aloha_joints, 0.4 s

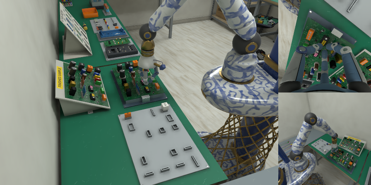R joints 7 29 -2 112 3 39 -20, 484 -65 86, 1 1 -100, 99 16 1, 11, tips 0 -15 146, 11 6 145, -11 7 145. Torso joints 534. Base. Camera 631 792 697, -10 -78 -62, -99 14 -2
[0.122, 0.505, -0.041, 1.951, 0.044, 0.681, -0.355, 0.08, 0.000, -0.015, 0.146, 0.011, 0.006, 0.145, -0.011, 0.007, 0.145, 0.534, 0.000, 0.000, 0.000]

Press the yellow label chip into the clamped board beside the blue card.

[0.114, 0.328, -0.047, 1.944, 0.030, 0.866, -0.341, 0.39, 0.000, -0.036, 0.147, 0.031, 0.017, 0.146, -0.030, 0.017, 0.146, 0.534, 0.000, 0.000, 0.000]
